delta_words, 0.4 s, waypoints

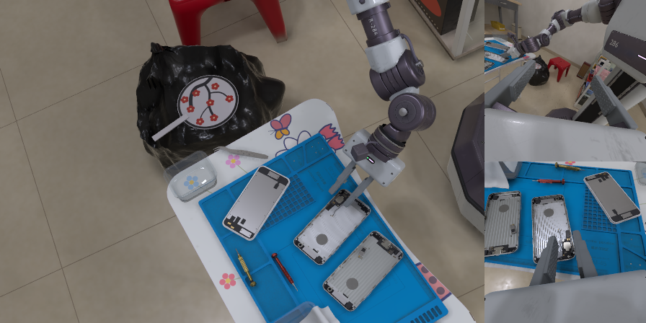R 6 1236 507, -64 60 -47, -70 -20 69, 27. L 539 991 457, -69 7 72, 72 -10 69, 104. Camera 1265, -13 89 44, 99 15 0

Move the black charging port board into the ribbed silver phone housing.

R right 76 up 1 near 99 tipnear 7 cw 1 tipright 10 close 3 L right 0
